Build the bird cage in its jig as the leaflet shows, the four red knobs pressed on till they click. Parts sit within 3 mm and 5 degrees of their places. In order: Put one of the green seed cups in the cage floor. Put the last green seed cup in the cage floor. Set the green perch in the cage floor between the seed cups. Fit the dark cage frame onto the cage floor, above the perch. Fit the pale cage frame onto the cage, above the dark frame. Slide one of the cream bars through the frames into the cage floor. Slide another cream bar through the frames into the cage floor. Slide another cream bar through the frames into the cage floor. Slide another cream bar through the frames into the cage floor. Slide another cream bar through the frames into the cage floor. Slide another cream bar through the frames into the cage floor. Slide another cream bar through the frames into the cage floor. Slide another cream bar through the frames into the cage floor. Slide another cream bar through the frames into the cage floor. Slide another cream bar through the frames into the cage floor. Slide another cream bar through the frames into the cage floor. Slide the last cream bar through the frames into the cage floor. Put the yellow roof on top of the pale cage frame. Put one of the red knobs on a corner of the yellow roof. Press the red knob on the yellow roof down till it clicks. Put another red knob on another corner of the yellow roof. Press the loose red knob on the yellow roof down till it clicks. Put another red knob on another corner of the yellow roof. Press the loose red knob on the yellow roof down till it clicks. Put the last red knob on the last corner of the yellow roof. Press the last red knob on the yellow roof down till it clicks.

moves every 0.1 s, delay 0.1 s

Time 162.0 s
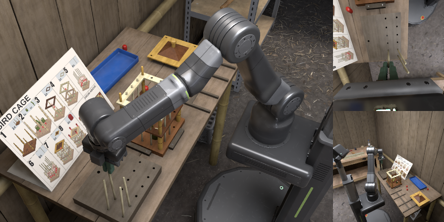C548 R460726394500600500589500455005e540631426

R504458504
R507453509
R510451516
R515453523
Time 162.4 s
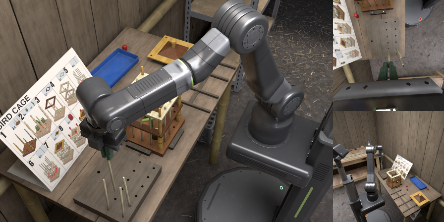C548 R461709396500600500589500455005e545627430

R519458529
R523464535
R525470539500500500500
R527474542
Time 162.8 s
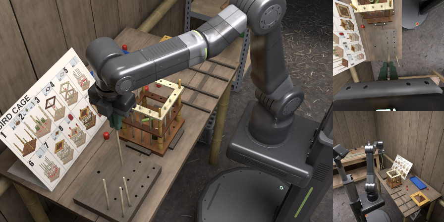C548 R469690408500600500589500455005e556619439

R527477543
R527478543500500500500
R528478543
R528478543
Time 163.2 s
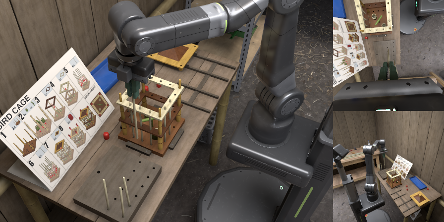C548 R480680427499600499589500455005e570613450

R528478543
R527478543
R527477543
R527479544500500500500
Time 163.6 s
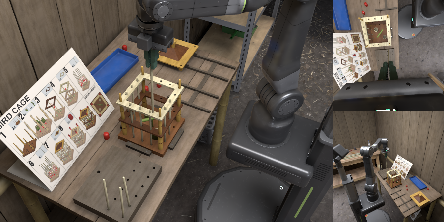C548 R492670445499600499589500455005e584610458

R527481544
R526490541
R522504535
R516518526
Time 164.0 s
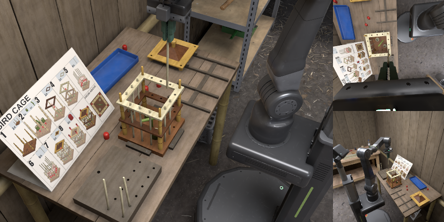C548 R504663464499600498589500455005e597610462

R509529516
R505529509
R502521504
R501511501
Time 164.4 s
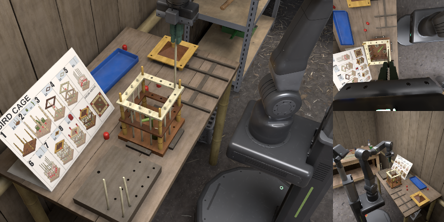C548 R509673472499600498589500455005e601610462

R500504500
hold
hold
hold
R500500500
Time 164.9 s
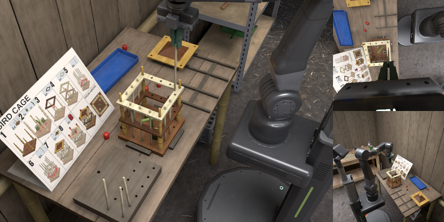C548 R509676472499600499589500455005e601610462

R499501500
hold
R500500500
hold
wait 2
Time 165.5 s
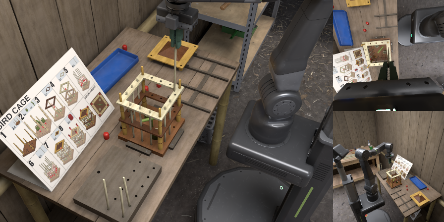C548 R509677472499600499589500455005e600610462

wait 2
R501502502
R502505504499500500500
R502508504
R501509502
R501509501
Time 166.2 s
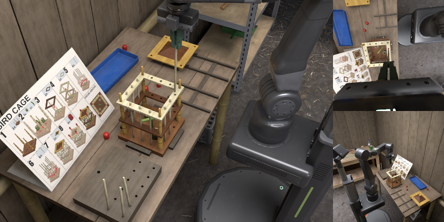C548 R509679473499600498589500455005e600610462

R500508500
R500509500
R500513500
R500521500
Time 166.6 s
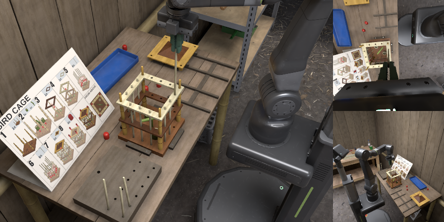C548 R509682474499600498589500455005e600610461

R501528500
R501533500
R500533500
R500527500
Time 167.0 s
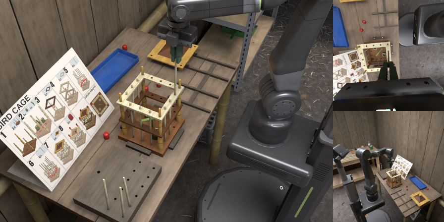C548 R509694473499600498589499455005e597610461

R500521500
R501519500
R501520500
R500525500
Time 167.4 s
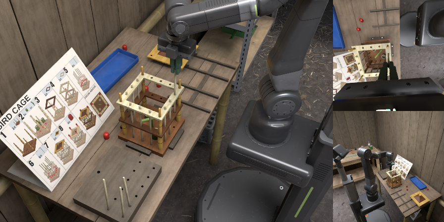C548 R509705473499600498589499455005e593610461

R500531500
R500533500
R500531500
R500525500
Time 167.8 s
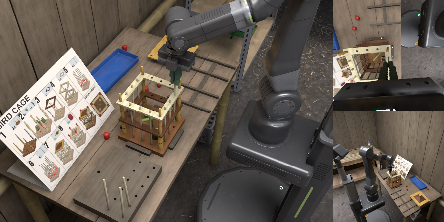C548 R509718473500600498589499455005e586610461

R501518500
R501512501
R501509501
R500507500
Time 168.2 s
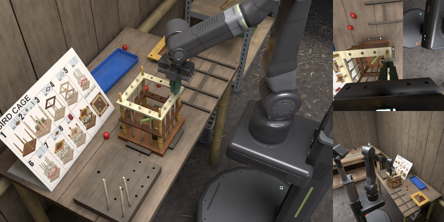C548 R509727473499600498589500455005e581611461

R500506500
R501504500
R501501500
hold
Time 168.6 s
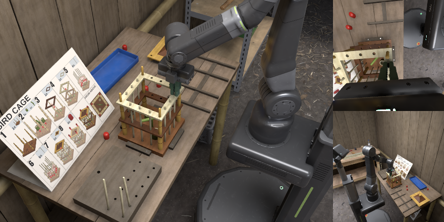C548 R509730473499600498589500455005e579611461

hold
R501500500500500500519
hold
hold
hold
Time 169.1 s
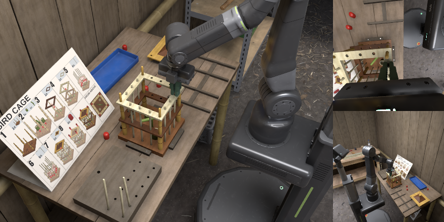C548 R509730473499600498589500455015e579611461

R500500500
hold
R500497500
R501491501
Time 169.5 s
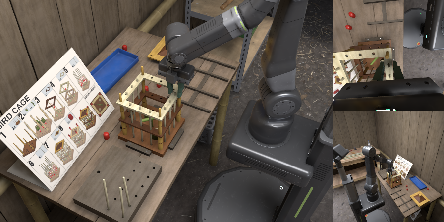C548 R509730473499600498589500455024e579611461

R500482499
R498472495
R494471485
R489477474
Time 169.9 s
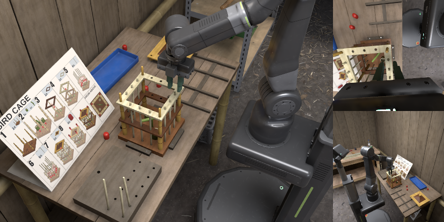C548 R508720472499600498589500454024e584610461

R484488463
R480497455
R478501451
R478502450500500500500
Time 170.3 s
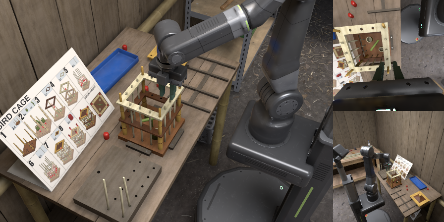C548 R501716454499600499589500455024e582610459

R478502449
R478502449
R478503450
R478503450
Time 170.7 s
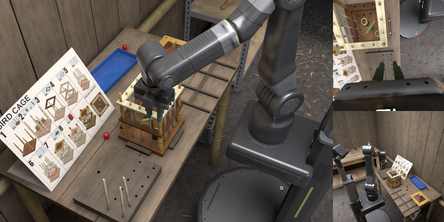C548 R491717432499600499589500455024e572612452

R479502450500500500500
R479502450
R478502450
R478502450
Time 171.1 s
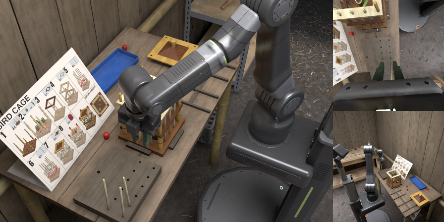C548 R482718410500600500589500455024e561617441

R480504454
R484506461500500500500
R489512473
R494520485
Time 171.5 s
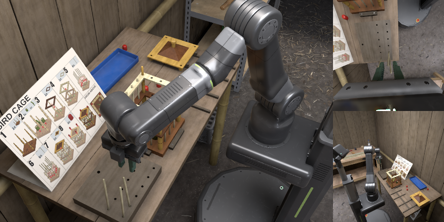C548 R473720391500600501589500455024e551624429

R497522494
R500518499
R501510501
R501504501
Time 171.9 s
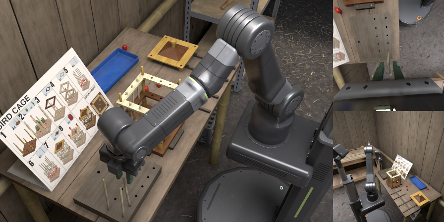C548 R472729388500600500589500454024e547628424

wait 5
R501499501
hold
R502499501
hold
R501499501
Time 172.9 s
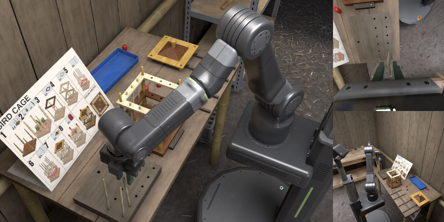C548 R472730388500600500589500454024e546628424

R500499501500500500475
hold
hold
hold
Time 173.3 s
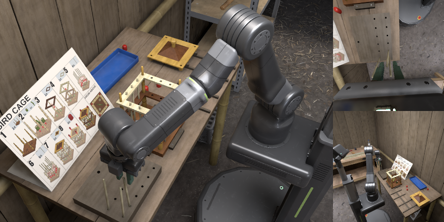C548 R472729388500600500589500455024e546628424

hold
hold
R501499501
R501494501
R501487501
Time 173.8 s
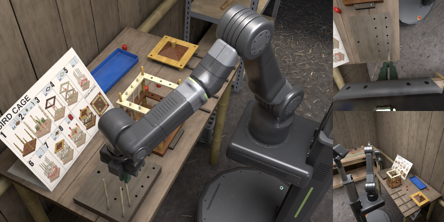C548 R472729388500600500589500454005e546628424

R501478500
R501471500
R501461501
R501454501
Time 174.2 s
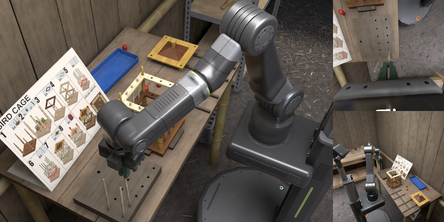C548 R472721388500600500589500454005e549626426

R501448503
R503446505
R505446513
R508450521
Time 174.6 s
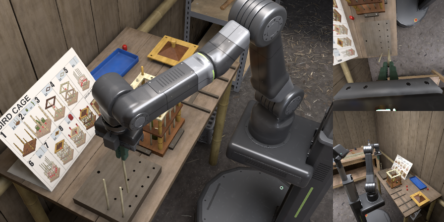C548 R473699389500600500589500455005e554622431

R511456531
R514464539
R516474545
R517482549500500500500
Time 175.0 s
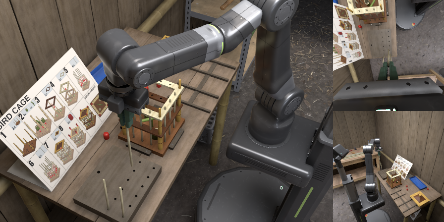C548 R477680401500600500589500455005e562617439

R517487552
R518490553
R519492552
R519492552
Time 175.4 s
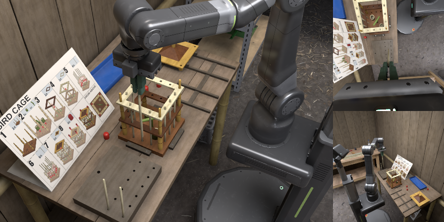C548 R484673424499600499589500455005e573612451

R518491553
R518491553500501500500
R518492553
R518492553
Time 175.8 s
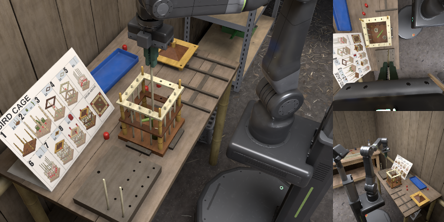C548 R492670447499600499589500454005e584610458

R518492552
R518492552
R517497549
R515503544
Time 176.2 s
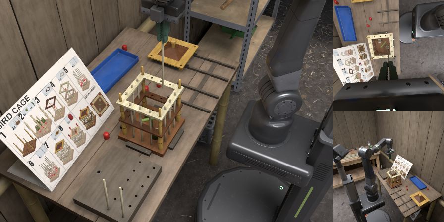C548 R500666469499600498589500454005e592610461

R510514533
R507524521
R503523511
R501515504
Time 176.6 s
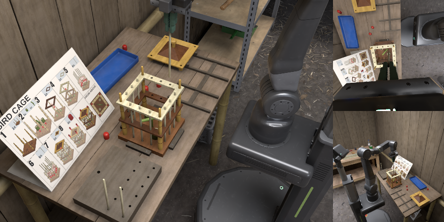C548 R504672484499600499589500454005e594610461

R500508501500500501500
hold
hold
hold
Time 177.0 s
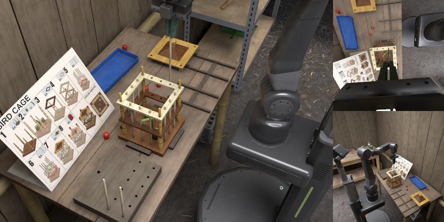C548 R505677485499600499589501454005e594610461

hold
hold
R499500499
hold
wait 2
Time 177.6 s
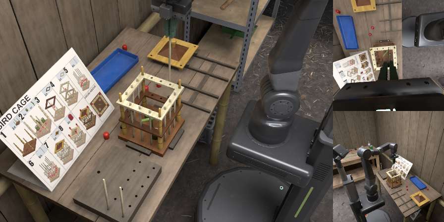C548 R504677485499600499589501454005e594610461

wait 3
R502502502
R503505504
R502508503
R501510501
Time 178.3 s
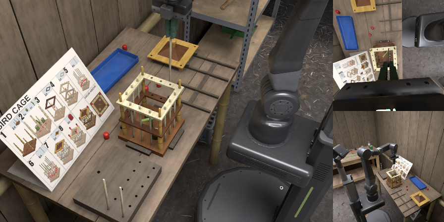C548 R505678486499600499589501454005e594610461

R500509500
R500508500
R501510500
R501513500
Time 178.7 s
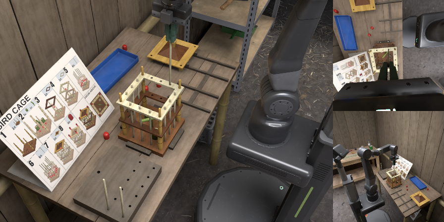C548 R505682486499600499589501454005e594610461

R500521500
R500529500
R500532500
R501532500
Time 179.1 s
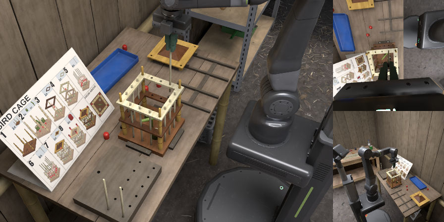C548 R505693486499600499589500454005e592610462

R501527500
R500521500
R500519500
R501520500
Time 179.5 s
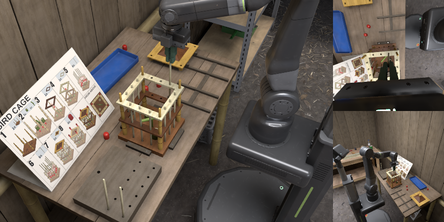C548 R505704486499600499589501454005e588610462

R501525500
R501531500
R500533500
R500530500
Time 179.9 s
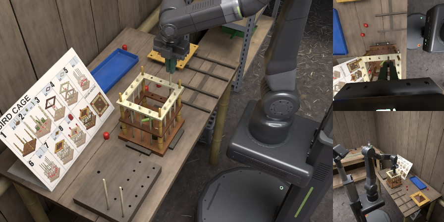C548 R505716486499600499589500454005e583610462

R501524500
R501518500
R501512500
R501509500
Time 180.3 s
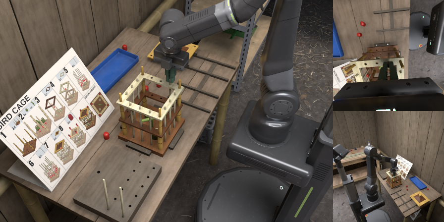C548 R505726486499600499589501454005e576611463

R500507500
R500506500
hold
hold
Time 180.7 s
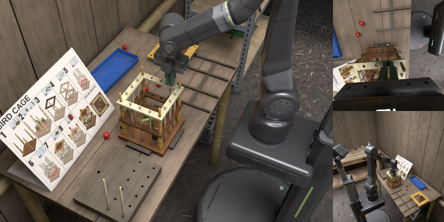C548 R505729486499600499589501454005e573612463

hold
R501501500499500499519
hold
R500501500500500500500
hold
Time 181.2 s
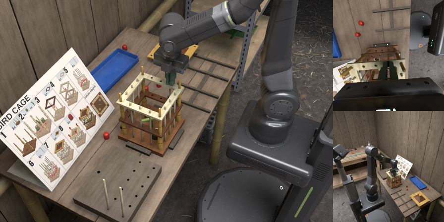C548 R505729486499600498589500454005e573612464

hold
hold
R501498500
R501494500
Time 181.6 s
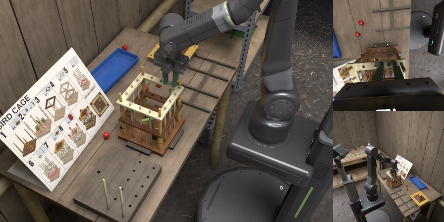C548 R505730486499600498589500454024e573612464

R500488499
R498482496
R496478490
R490483479
